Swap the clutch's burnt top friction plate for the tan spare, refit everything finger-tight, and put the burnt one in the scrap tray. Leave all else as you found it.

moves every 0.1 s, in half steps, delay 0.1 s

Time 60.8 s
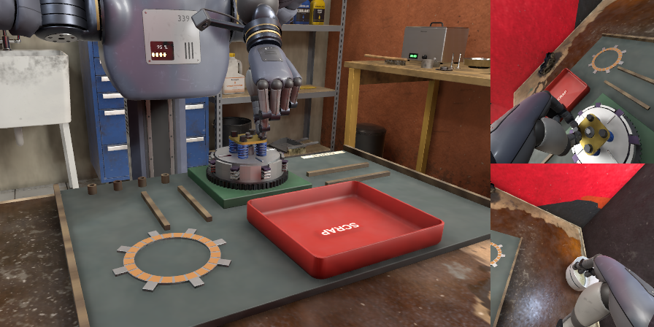C519 R417496376500600500501500400096t515488623i521606624m504606625r487607622l472604602e348486420 L510543415499600501477499597000t515464624i516444625m506455563r490457556l478458551e560451475

L499500498499390498500e442526432
L500500500500390500500e462554433
L502500499503390501500
L502500499503390501500e451526456
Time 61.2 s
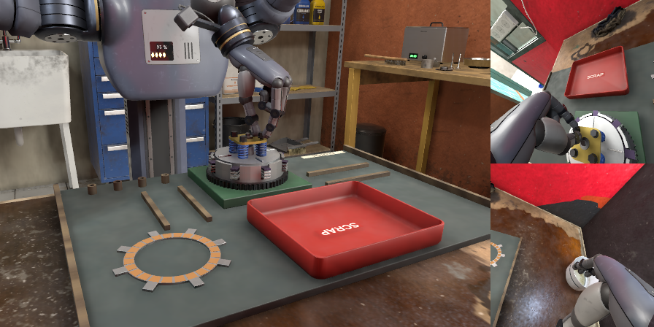C519 R416496376500600500501500400096t515488623i521606624m504606625r487607622l472604602e348486420 L510543415500600499408500540000t514464624i516444625m506455563r490457556l478458551e548457461

L500500500502392499500t504487495i501510496e454514468
L500500500502456499500t502494498i501505498
L502498499500544500500t500501500i501500500
L504496499500594500500t499503501i500499500
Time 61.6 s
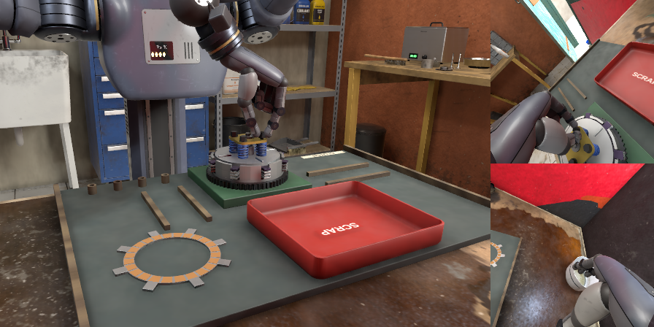C519 R416496376500600500501500400096t515488623i521606624m504606625r487607622l472604602e348486420 L509543415500600500402500478000t515463624i516443625m506455563r490457556l478458551e540461454

L500496500500608500500t500503500i500498500e562492539
L498496501501610502500t499502500i499497500
L500496500500610500500
L500496500500608500500t500502500i500499500m500500501r500500501
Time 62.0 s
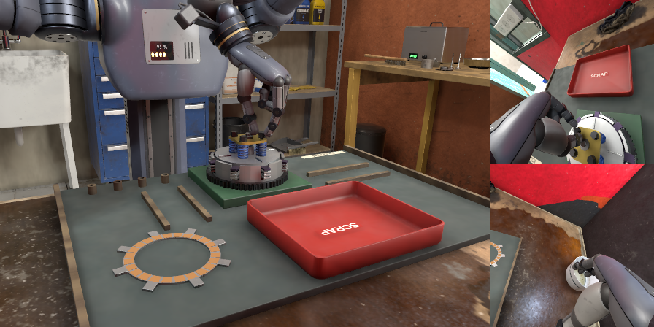C519 R416496376500600500501500400096t515488623i521606624m504606625r487607622l472604602e348486420 L510542415500600500415499552004t515467625i516441625m506455563r490457556l478458551e552459462

L501498502500608500500i500499500m500500502r500502503l500500503
L501502502500606500500t501500499m500501507r500502506l501502505e580524575
L501502502501602502500i499499500m500501504r500501504l501503504
L500500500501592502500t500499500i499499500m500501507l501502504e547518557
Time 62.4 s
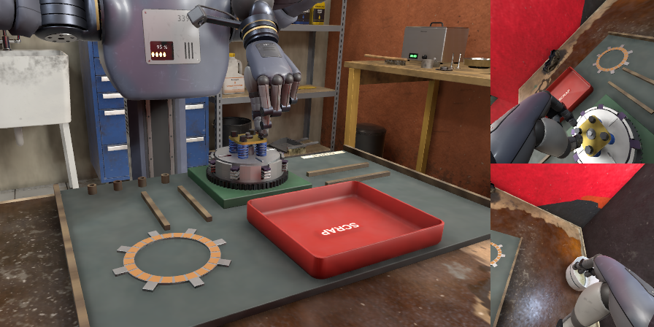C519 R417496376500600500501500400096t515488623i521606624m504606625r487607622l472604602e348486420 L510542415501600501480500598006t515469625i516440625m506455565r490459559l478459554e570462477

L502500499501576502500m500500505r500500502l501501503
L499500498501564502500m500500505l500500503
L499500498501562502500r500500502
L501500497498562501500m500500502r500500502e523544509
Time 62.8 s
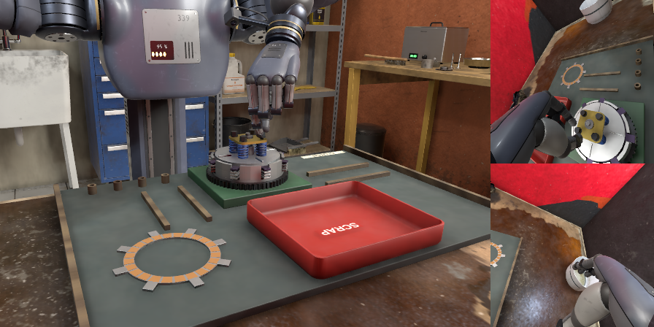C519 R417496376500600500501500400096t515488623i521606624m504606625r487607622l472604602e348486420 L509542415501600501540499592006t515468625i515438625m507456572r490459563l479461558e577465486

L502500499498562501500r500500502e529576502
L501500502500562500500r500500502l501500501e525590493
L500500500500570500500e514596480
L500502500500584500500e500600466
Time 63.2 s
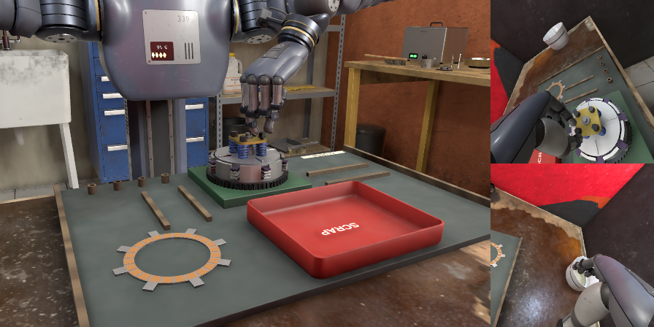C519 R417496376500600500501500400096t515488623i521606624m504606625r487607622l472604602e348486420 L509542415500600500577500564005t515468625i515438625m507456574r490459565l478461559e582479486

L501502502500596500500
L500500500500602500500
L498500501500608500500
L498500501499610498500
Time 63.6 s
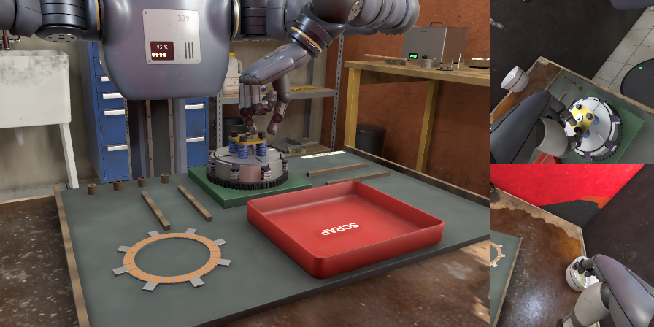C519 R417496376500600500501500400096t515488623i521606624m504606625r487607622l472604602e348486420 L510542415500600500600500500005t515468625i515438625m507456574r490459566l479461560e579495476

L500500500499610498500e433490425
L500502500499610498500
L500502500499610498500e426476436
L500506500499610498500e429448448
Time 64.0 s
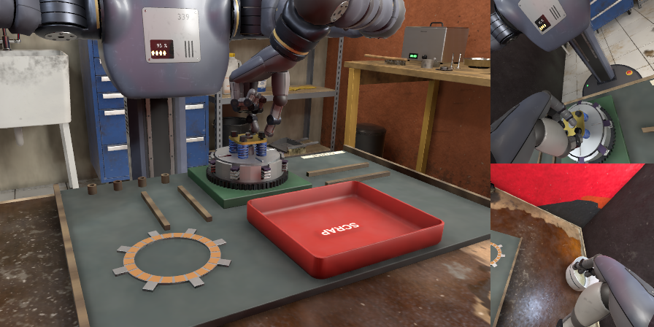C519 R417496376500600500501500400096t515488623i521606624m504606625r487607622l472604602e348486420 L509542415499600500567500426005t515468625i515438625m507456574r490459566l479461560e565496460

L503502497499610496500t500494500i500504500e431428460
L504500499499610496500e435428469
L503502501499596498500t500494500e455452483
L500502500499554498500t500499499i500505500
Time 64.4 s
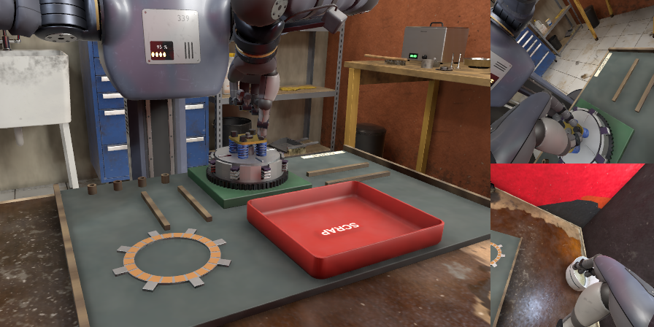C519 R417496376500600500501500400096t515488623i521606624m504606625r487607622l472604602e348486420 L510543415499600500500500400003t515466625i516440625m507456574r490459566l479461560e550484451

Lt500497499i500502500
L503500501t501491497i501507498m500500499r500500499l500500499
Lt501486495i502511495m500500497r500500497l500500497
L500500500500486500500t502484494i502513494
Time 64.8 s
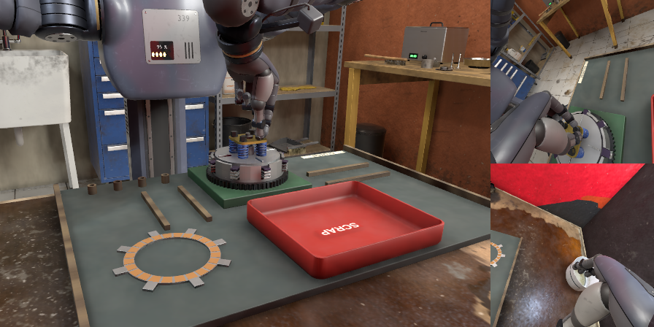C519 R417496376500600500501500400096t515488623i521606624m504606625r487607622l472604602e348486420 L510543415500600500466500406000t515464625i516443626m507456574r490459566l479461560e548481450

L500500500500444500500t502484495i502513495m500500497r500500497l501500497e516504509
L500500500498408501500m500500497r500500497l501499497
L501498502498394501500m500500497e549506528
L501500502501390502500m500500497r500500497l500500498
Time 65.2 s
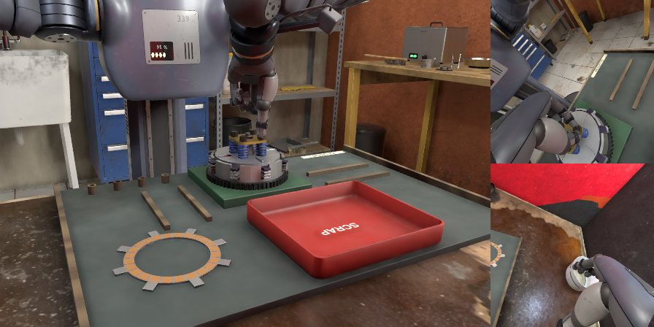C519 R416496376500600500501500400096t515488623i521606624m504606625r487607622l472604602e348486420 L510543415501600499504499400000t515462624i516443625m507456570r490459562l479460556e552483452

L500500500501390502500m500500497r500499497l500500498e566498550
L500500500501392502500
L500500500498392501500m500500497r500499497l500499498e566486567
L498500501498390501500
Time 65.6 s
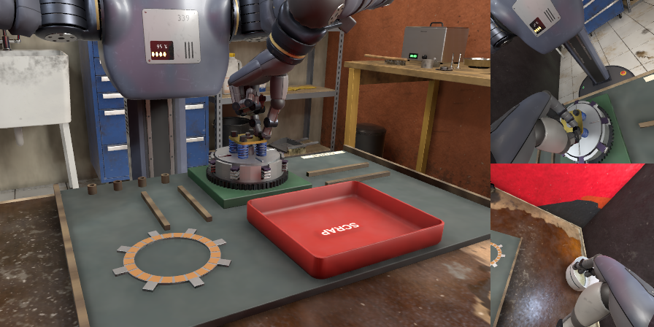C519 R417496376500600500501500400096t515488623i521606624m504606625r487607622l472604602e348486420 L510543415501600500577500436000t515462624i516443625m507456567r490459558l479460553e565483462

L498500501498390501500m500500497r500499498l500499498e552470574
L499500498501394502500
L499500498499398503500e519442561
L499500498498406501500m500499499r500499499
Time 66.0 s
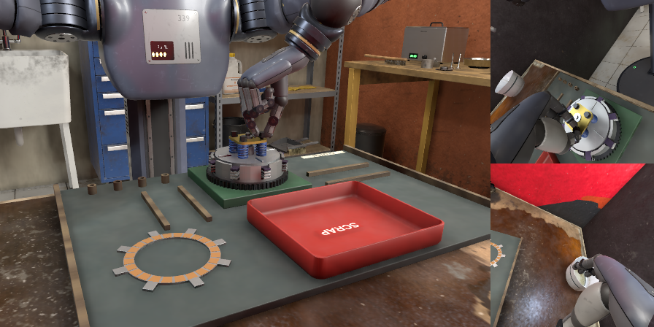C519 R417496376500600500501500400096t515488623i521606624m504606625r487607622l472604602e348486420 L510543415501600500600499503000t514463624i516443625m507456564r490458556l478459552e577476478

L499500498498430501500
L499500498499456503500
L499500498500468500500
L499500498500470500500e456434496
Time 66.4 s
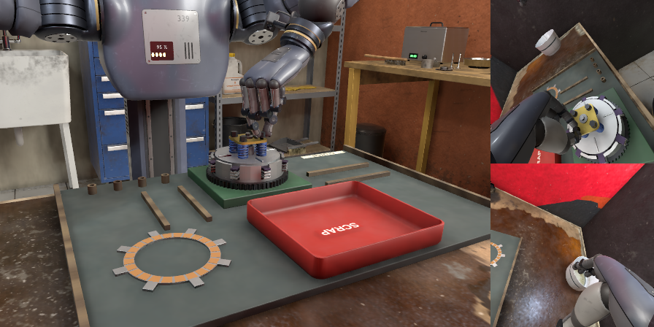C519 R416496376500600500501500400096t515488623i521606624m504606625r487607622l472604602e348486420 L510543415500600500578500562000t514463625i516443625m507455563r490457555l478459551e575462485

L497500499500470500500
L499500498500470500500
L501500497500470500500e444448493
L499500498502470499500e464470496
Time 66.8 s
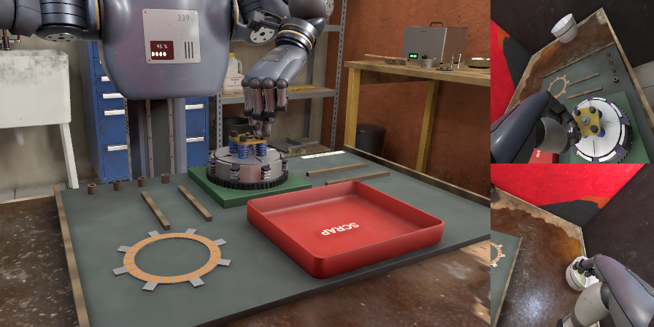C519 R417496376500600500501500400096t515488623i521606624m504606625r487607622l472604602e348486420 L510543415500600500562500578000t514463625i516443625m507455563r490457555l478459551e563447484

L500500500502472499500e478484498
L499500498500472500500e486490497
L499502498500472500500
L499500498500470500500e530526499
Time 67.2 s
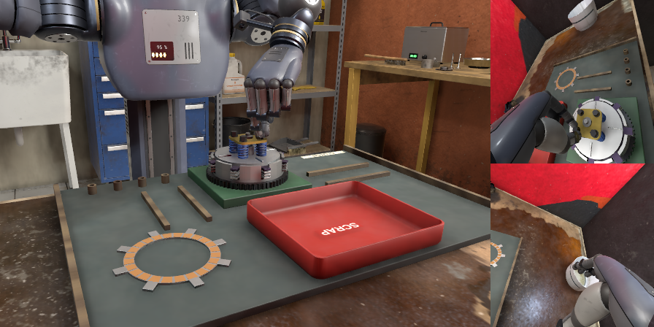C519 R417496376500600500501500400096t515488623i521606624m504606625r487607622l472604602e348486420 L510543415500600501544499590000t514463625i516443625m507455563r490457555l478459551e558442484

L501500497500470500500
L501500497498472501500t504485495l500499500e528532496
L499500498498470501500e525534493
L501500497500446500500
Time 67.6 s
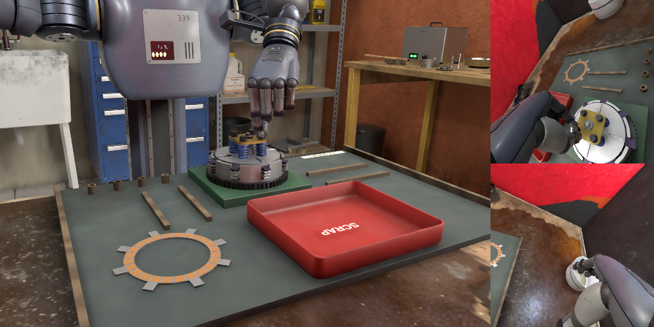C519 R417496376500600500501500400096t515488623i521606624m504606625r487607622l472604602e348486420 L510543415500600500524500597000t514463625i516443625m507455563r490457555l478459551e563448484

L501500497500418500500e479514457
L499500498500402500500e460512440
L501500497500394500500
L501500497502390499500e419494432
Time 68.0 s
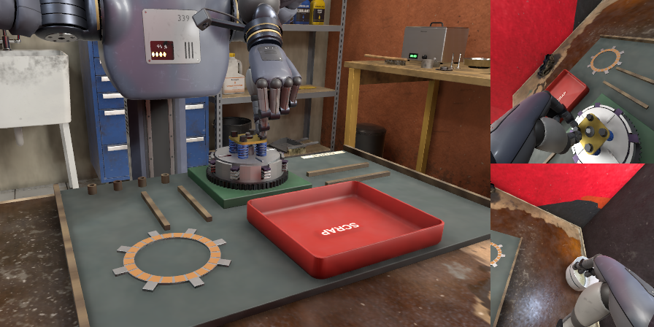C519 R417496376500600500501500400096t515488623i521606624m504606625r487607622l472604602e348486420 L510543415499600500470500595000t515463625i516443625m507455563r490457555l478458551e560451476

L501502497502388499500e435520431
L502502499502388499500e464556433
L502502499502390499500
L503502501502390499500
